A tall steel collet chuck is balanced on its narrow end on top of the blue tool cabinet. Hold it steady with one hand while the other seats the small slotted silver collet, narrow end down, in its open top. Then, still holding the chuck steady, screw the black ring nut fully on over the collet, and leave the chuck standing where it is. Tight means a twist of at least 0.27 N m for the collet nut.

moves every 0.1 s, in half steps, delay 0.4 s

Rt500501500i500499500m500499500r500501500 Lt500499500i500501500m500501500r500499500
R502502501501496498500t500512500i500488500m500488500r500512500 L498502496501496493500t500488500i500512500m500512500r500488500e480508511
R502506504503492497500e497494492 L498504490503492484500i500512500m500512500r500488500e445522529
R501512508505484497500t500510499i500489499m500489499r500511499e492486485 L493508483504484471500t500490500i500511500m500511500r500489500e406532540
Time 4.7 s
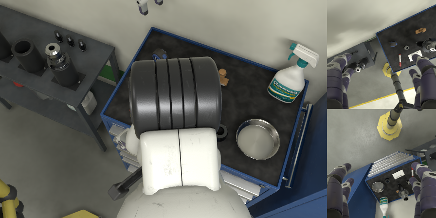C564 R504654286500600500434500575202t529383735i529616735m471616735r471384735e504617178 L471666438500600500567500425202t529617735i529383734m471383734r471617734e359605407

R501514514507476495500t500506499i500490499m500490499r500510499e497490482 L491510476501478459500t500494500i500511500m500511500r500489500
R504516514508474494500t500505500i500489500m500489500r500511500 L489514470500476452500t500495500i500511500m500511500r500489500
R505520515509472492500t500506500i500488500m500488500r500512500 L492516464497478449500t500494500i500511500m500511500r500489500
R505522518508470491500t500508500i500488500m500488500r500512500 L492518464492480451500t500493500i500511500m500511500r500489500
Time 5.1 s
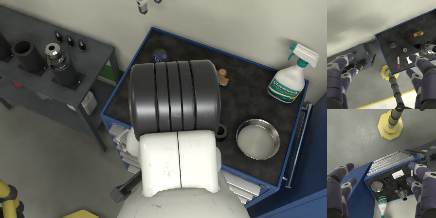C564 R505656287502600502427500568180t529397734i529602735m471602735r471398735e503615176 L471668436514599504573492432181t529604735i529397735m471397735r471603735e349608412

R505522518508470491500t500508500i500488500m500488500r500512500 L493518465490480451500t500492500i500511500m500511500r500489500
R505520518508472491500t500508500i500488500m500488500r500512500e513514485 L495520466487482454500t500492500i500511500m500511500r500489500
R505520515508474491500t500508500i500488500m500488500r500512500 L496520465485486460500t500492500i500511500m500511500r500489500
R505518515506474490500t500509500i500488500m500488500r500512500 L495520466486490464500t500491500i500512500m500512500r500488500
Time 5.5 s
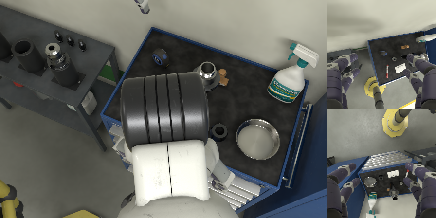C564 R506660291506599508415501552160t529404734i529589734m471589734r471411734e506618174 L471670430543590508577469444162t529597735i529409735m471409735r471591735e320620419

R507518517506476490500t500510500i500488500m500488500r500512500 L497520470486490467500t500491500i500512500m500512500r500488500e451630544
R505516512507480492500t500510500i500488500m500488500r500512500 L497516476487494475500t500491500i500512500m500512500r500488500e473614537
R503510508504486495500t500510500i500488500m500488500r500512500 L499512483488498484500t500491500i500512500m500512500r500488500e489582525
R505510504502488494500t500510500i500495500m500495500r500505500 L500510484489498488500t500490500i500512500m500512500r500488500e494572522
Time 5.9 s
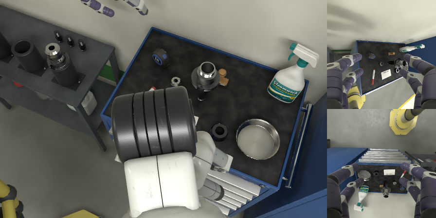C564 R508665295511598516405506530131t529416734i529573734m471573734r471427734e509622172 L471674422570571509568439459133t529584735i529425735m471425735r471575735e301642427

R502508507502488494500t500510500i500495500m500495500r500505500 L499510486491498489500t500490500i500512500m500512500r500488500
R501510508502488494500t500512500 L496514489492498491500t500490500i500512500m500512500r500488500
R503510508502488494500t500502500i500496500m500496500r500504500 L502512483492498491500t500489500i500512500m500512500r500488500e501562514
R503510508504488495500t500510499i500482498m500482498r500518498 L504510480492498488500t500488500i500512500m500512500r500488500e468490482
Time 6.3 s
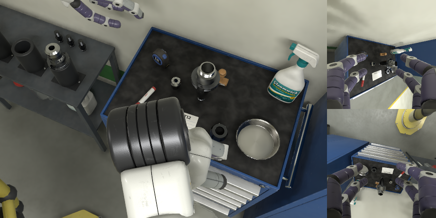C564 R509667297514597520402510520108t529428734i529561734m471561734r471439734e511624170 L471675418578562506560428467110t529574735i529438735m471438735r471562735e296664434

R502512507502486494500t500503500i500496500m500496500r500504500 L498510485491496486500t500488500i500505500m500505500r500495500e433442458
R502514507502480491500t500515499i500485498m500485498r500515498 L490514481486496485500t500488500i500506500m500506500r500494500e430450455
R504518517505476488500t500500501i500510501m500510501r500490501 L492522482480498483500t500487500m500503500e433460455
R505522518503474487500 L494526479479500482500t500497499i500506499m500506499r500494499e442476460
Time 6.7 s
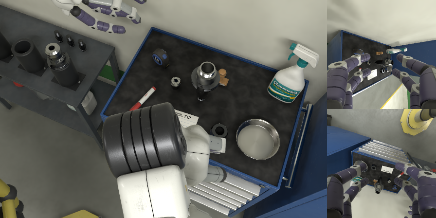C564 R509669300516596523402514511093t529437734i529555734m471555734r471445734e513626169 L472678415583556503554421473082t529560735i529453735m471453735r471547735e295674435

R507524517504468483500 L492530469475500480500t500498500i500501500m500501500r500499500
R506528524507460477500t500498500e516524485 L489538464467502480500t500494498i500507498m500507498r500493498
R510536528505458473500e516526485 L487550475463504481500t500484497i500518495m500518495r500482495
R512538529504456471500e518528489 L484556488462508488500t500499500i500499500m500499500r500501500
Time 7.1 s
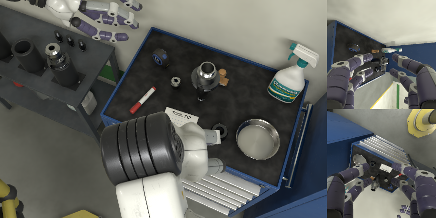C564 R510673302519594528403522493086t529443735i529554734m471554734r471446734e515630168 L471682410589545499545412485061t529545735i529458735m471458735r471542735e281665427

R509534526502460473500e516526488 L484550510466508494500t500503502i500492502m500493502r500508502e480558501
R506530524503464476500 L489538528470510501500t500506502i500488503m500488503r500512503e494560510
R507530522503466476500 L496532539472510505500e510556516
R510532525502464470500 L510524543470512511500e530548529
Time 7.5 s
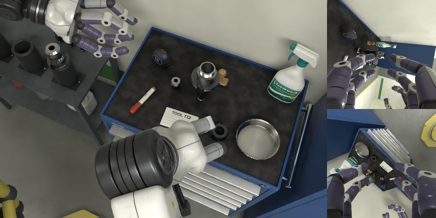C564 R513680309526589538416541464092t529441735i529559734m471559734r471441734e519635166 L468691404594531487533406508040t529536733i529470732m471470732r471530732e271669421

R509538526502462467500 L525520541470512516500e552534540
R510538528501460466500 L543516521472512523500e577528551
R512540529499460465500 L555514498475512529500e596526557
R510538528499462462500 L560514483481510534500e609534558
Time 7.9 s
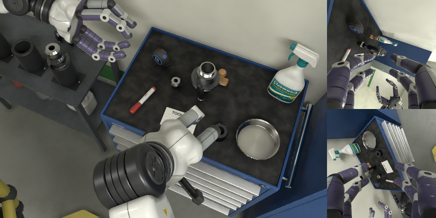C564 R515687315533581548443558441092t529441735i529559734m471559734r471441734e521640164 L468698411591529471537412529058t529542735i529459734m471458734r471541734e273681425

R509538526499464462500 L557516481486506538500e621548556
R509534526499468465500 L552516479489502540500
R509534526499470465500 L551516481493500542500
R510534522499472465500 L549518484499500544500
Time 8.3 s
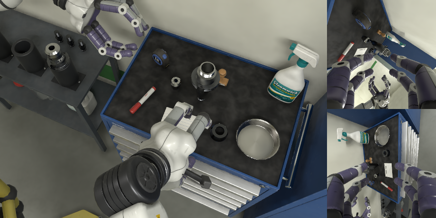C564 R517695322539572557482567428092t529441735i529559734m471559734r471441734e524645164 L479702409580542456559429539058t529542735i529458734m471458734r471542734e293688437

R508532521499474465500 L549520487505498546500e661530526
R510530522498476466500 L547522488510494546500
R507530522496478468500 L543522487516492549500
R508528521496478468500 L540526490521490552500
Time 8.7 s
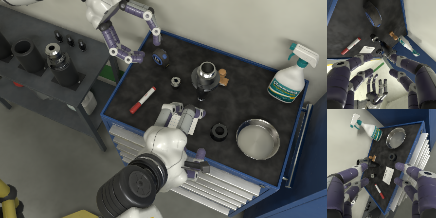C564 R519701328543564564513565426092t529441735i529559734m471559734r471441734e525648164 L487706405565559453576450542058t529542735i529458734m471458734r471542734e323700446

R508530521496480465500 L542528491528488553500
R508530521496480465500 L541532493535486554500
R509532524495480464500 L536534495538484551500e662444458
R510534525493480459500e494494522 L534540498535486542500e618436459
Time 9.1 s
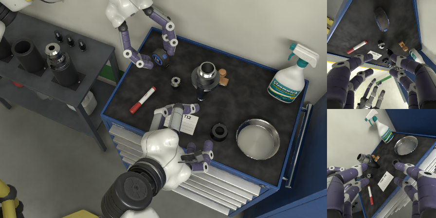C564 R521707333547555569542555428092t529441735i529559734m471559734r471441734e526650166 L495713403542582461587476543058t529542735i529458734m471458734r471542734e357700446

R509536529493480454500e480464533 L531548501531490532500e580436469
R509536526494482455500e469444542 L522550506520494517500e537456482
R509532524493484459500e474458541 L515548508e503478497
R505526518492488467500e484482537 L506542508e486498507
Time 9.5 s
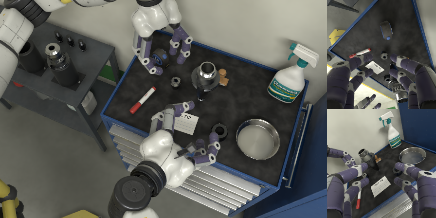C564 R523714338550544574566535434092t529441735i529559734m471559734r471441734e525650170 L502721403511598484587498549058t529542735i529458734m471458734r471542734e389689439

R507520514494492473500e483480535 L503532503
R505512510496496483500e479472530 L502520501
R502506507497498492500e482474521 L499510502
L499504502
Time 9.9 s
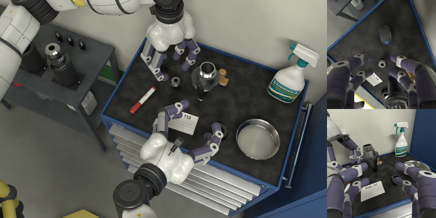C564 R525721344553531579582506443092t529441735i529559734m471559734r471441734e521643179 L506732404503600492586501552058t529542735i529458734m471458734r471542734e394683436

R503502500 L500502500
R501502498500500500500
R500500500
hold
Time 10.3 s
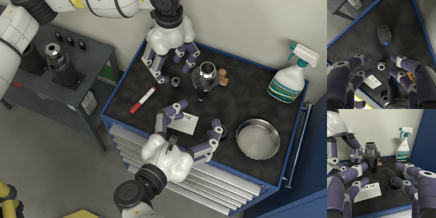C564 R525722346553529580583500445092t529441735i529559734m471559734r471441734e518639183 L506734404504600493586500552058t529542735i529458734m471458734r471542734e393685437

L500502500
L500512500
L501522498
L500534497
L500542497
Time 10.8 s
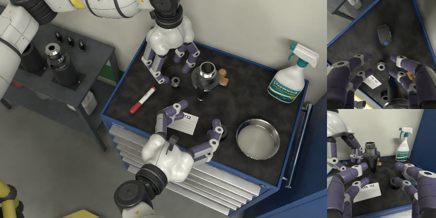C564 R526722346553529580583500445092t529441735i529559734m471559734r471441734e518639183 L506734404504600493586500552058t529542735i529458734m471458734r471542734e393685437

L501542498
L501534498
L500524497
L500514497
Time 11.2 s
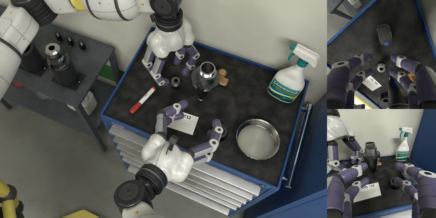C564 R526722345553529580583500445092t529441735i529559734m471559734r471441734e518639183 L506741404504600493586500552058t529542735i529458734m471458734r471542734e392688437

hold
L500502500
Lt500493500i500507500m500507500r500493500
Lt500488500i500512500m500512500r500488500
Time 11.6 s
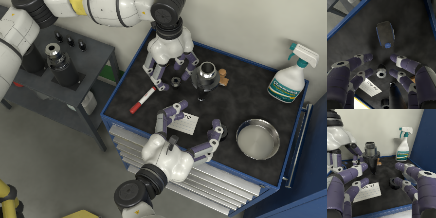C564 R526722346553529580583500445092t529441735i529559734m471559734r471441734e518639183 L506747403504600493586500552058t529542735i529458734m471458734r471542734e391690438

Lt500488500i500512500m500512500r500488500
Lt500499500i500502500m500502500r500498500
Lt500496498i500506498m500506498r500494498
Lt500493497i500510496m500510496r500489496
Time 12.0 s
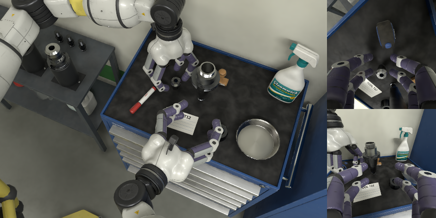C564 R526722346553529580583500445092t529441735i529559734m471559734r471441734e518639183 L506747403504600493586500552046t529536735i529464735m471464735r471536735e391690438

Lt500487497i500517495m500517495r500483495
hold
hold
Li500502499
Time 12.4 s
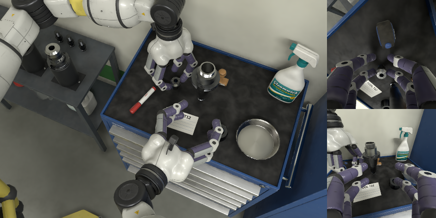C564 R526722346553529580583500445092t529441735i529559734m471559734r471441734e518639183 L506747403504600492586500552034t529530734i529471734m471470734r471531734e391690438

L500496500t500500499
L500488500t500508503i500488505m500502501r500497501
L499472502
L499448502m500503501r500496500
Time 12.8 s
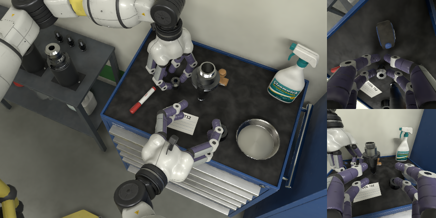C564 R526722346553529580583500445092t529441735i529559734m471559734r471441734e518639183 L506747403504600493586500552008t529519731i529486729m471471734r471529734e391690438

R499500502 L499426502t500502501m500505499r500494499
R496504507500502500500 L497414503r500498500
R493512518501504498500 L499404504m500500499
R487520534503508497500 L499402504m500499500r500501500
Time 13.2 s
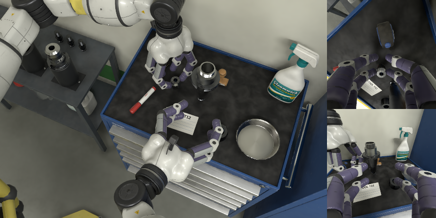C564 R526722346553529580583500445092t529441735i529559734m471559734r471441734e518639183 L506739404504600492586500552027t529526734i529474734m471472735r471527735e392688438

R483528546504512495500 L499400504e516448485
R477536560505514494500 L499402504
R479540567508516494500 L500400503r500501500
R489538573508516494500 L510400498e518422473
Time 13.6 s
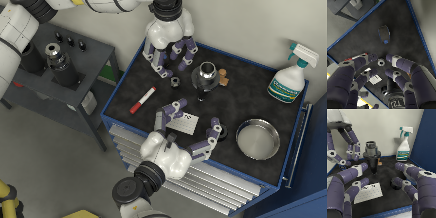C564 R524725351556528578581500441092t529441735i529559734m471559734r471441734e517641190 L505718404505600492586500552028t529527734i529474734m471474734r471526735e394680436

R502534574507516492500 L525412487e516398463
R517528568505516494500 L549434471e529396451
R527522558507512495500 L570464460e543416445
R532514549507510495500 L578490456e552450447
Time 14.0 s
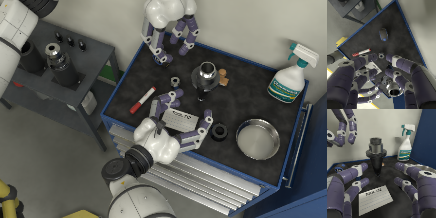C564 R522733366566522572574500432092t529441735i529559734m471559734r471441734e512651212 L507697404504600491586501552028t529527734i529474734m471473734r471527735e398667431

R531510540504508495500 L575502457e556478454
R525504530 L559508466
R521502521 L548506473
R516502512 L531506482
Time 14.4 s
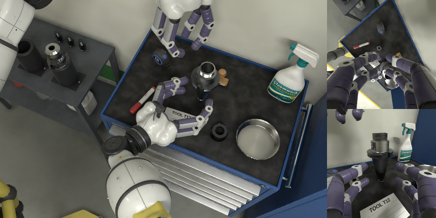C564 R527737377573517566567500426092t529441735i529559734m471559734r471441734e505662228 L519689397502600491586502551028t529527734i529474734m471473734r471527735e408649419

R511500509 L519506490
L508504497
hold
hold
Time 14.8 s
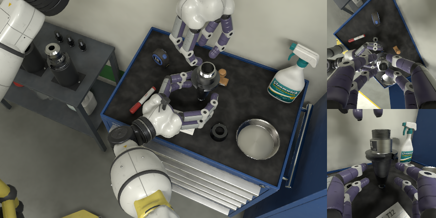C564 R532738382575516565565500424092t529441735i529559734m471559734r471442734e503665232 L530691391503600492586502552028t529527734i529474734m471473734r471527735e417648412

hold
Rt500507500i500493500m500493500r500507500 L490498505t500507500i500492500m500493500r500507500
Rt500512500i500488500m500488500r500512500 L478496513t500515500i500484500m500485500r500515500
R500500500t500512500i500488500m500488500r500512500 L459490525503502500500
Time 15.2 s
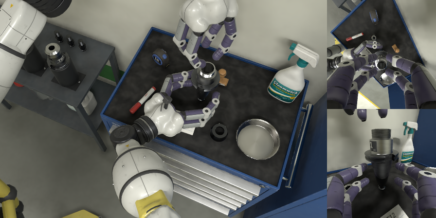C564 R532737382574516565566500425092t529441735i529559734m471559734r471441734e504665231 L530691390504600493586500552028t529527734i529474734m471473734r471527735e418648412

Rt500512500i500488500m500488500r500512500 L443486538502504501500e447482528
Rt500512500i500488500m500488500r500512500 L428488546503504503500e431474533
Rt500513500i500488500m500488500r500512500 L418494551e428488540
Rt500500499i500499500m500488500r500512500 L426524545502504504500e433512543
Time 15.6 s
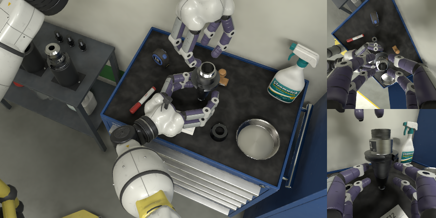C564 R532738382574516565566500425072t529452735i529549735m471549735r471451735e504665231 L526690393504600494586499551053t529540735i529461734m471461735r471539735e413648415

Rt500503499i500497499m500499500r500501500 L440558538502504504500
Rt500507497i500490497m500497498r500503498 L469586521502504507500
Rt500512497i500484496m500492496r500508496 L489598506502502507500
Rt500514497i500481495m500487496r500513496 L501604498
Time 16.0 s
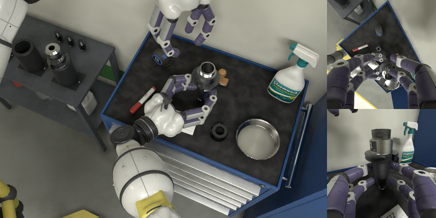C564 R532737382574516565566500425056t529460736i529542736m471535735r471465735e504665231 L510690404504600497587498549058t529542734i529458734m471458735r471542735e397646424

Rt500514496m500489497r500510497 L501602498
Rm500491497 L500598500e491536516
Rr500508498 L500588500
L500568497
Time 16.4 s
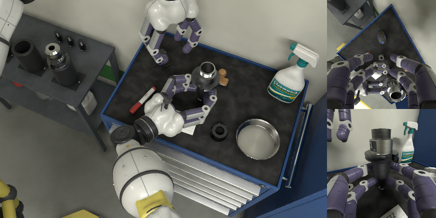C564 R533738382574516565566500425054t529461735i529541735m471532733r471469733e504665231 L506711406501600499588500547058t529542734i529458734m471458735r471542735e393655430

L498554499
L500536500
L500522500
L500508500
